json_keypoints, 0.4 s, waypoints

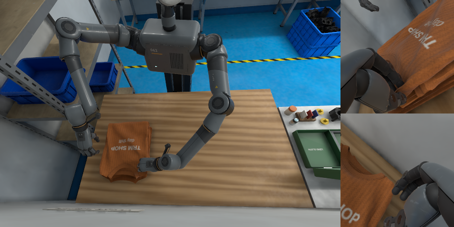R 607 -299 194, -6 -2 -100, 96 26 -6, 41, tips 16 18 124, 26 76 125, 6 76 125, -15 76 121. L 632 -46 65, 5 -25 -97, -21 94 -25, 5, tips 17 -36 124, 24 -58 125, 6 -58 125, -13 -56 121. Base. Camera 746 192 957, -45 -17 -87, -21 97 -8
{"right": {"points": [614.1, -296.8, 313.7, 577.4, -306.9, 195.9, 636.4, -291.2, 192.1], "thumb": [16.4, 18.2, 123.6], "index": [26.2, 75.7, 124.6], "middle": [5.6, 75.9, 124.7], "ring": [-15.2, 76.0, 121.2]}, "left": {"points": [626.4, -16.2, 181.1, 629.3, -34.4, 61.8, 634.6, -58.0, 68.2], "thumb": [16.6, -36.2, 123.6], "index": [24.5, -57.8, 124.6], "middle": [5.6, -57.6, 124.6], "ring": [-13.4, -56.4, 120.7]}, "base": [0.0, 0.0, 0.000]}

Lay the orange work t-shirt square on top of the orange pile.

{"right": {"points": [614.0, -296.7, 313.8, 577.2, -306.9, 196.0, 636.5, -291.2, 192.1], "thumb": [16.6, 18.8, 123.6], "index": [26.0, 75.8, 124.6], "ring": [-14.9, 75.2, 121.1]}, "left": {"points": [626.5, -15.5, 181.8, 626.1, -20.4, 60.0, 635.4, -61.6, 69.3], "thumb": [16.6, -25.5, 123.5], "index": [25.8, -70.0, 123.9], "middle": [5.6, -67.7, 124.8], "ring": [-14.7, -68.0, 120.8]}, "base": [0.1, 0.0, 0.000]}
